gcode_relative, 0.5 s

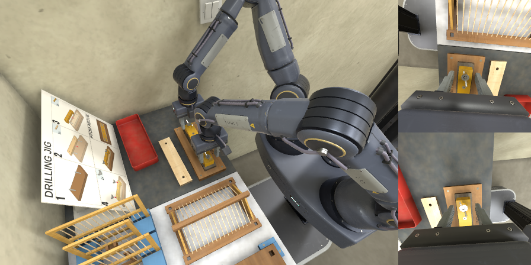R 365 -363 874, 0 0 -100, -100 0 0, 50. L 366 -191 875, 0 0 -100, 100 0 0, 50. Base. Camera 562 177 1530, -25 -57 -78, -91 42 -2

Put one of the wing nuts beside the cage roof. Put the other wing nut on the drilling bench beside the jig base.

T1 G91 G1 X1.0 Y-0.4 Z-1.0 A0.2 B0.2 C-0.1 S0.0
T2 G91 G1 X0.5 Y-0.3 Z-1.6 A-0.3 B-0.1 C0.0 S0.0
